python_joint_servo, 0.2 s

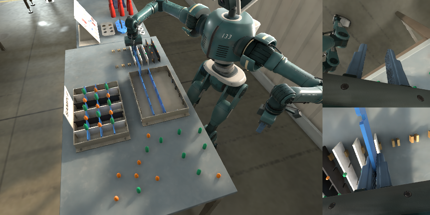R joints 101 91 -105 111 -92 87 -49, 351 -463 108, 0 -2 -100, 93 -38 0, 4. L joints 128 106 -111 126 -89 108 -53, 275 445 175, 1 0 -100, 96 27 0, 32. Torso joints 411. Base. Camera 931 558 898, -40 -50 -76, -78 62 0
right.servo_j([1.765, 1.596, -1.826, 1.930, -1.611, 1.522, -0.848])
right.gripper.move(0.004)
left.servo_j([2.227, 1.849, -1.941, 2.192, -1.554, 1.879, -0.917])
left.gripper.move(0.032)
torso.move(0.411)
base.move(0.000, 0.000, 0.000)

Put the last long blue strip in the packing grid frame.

right.servo_j([1.737, 1.528, -1.809, 2.045, -1.605, 1.516, -0.667])
right.gripper.move(0.000)
left.servo_j([2.227, 1.850, -1.941, 2.192, -1.554, 1.879, -0.917])
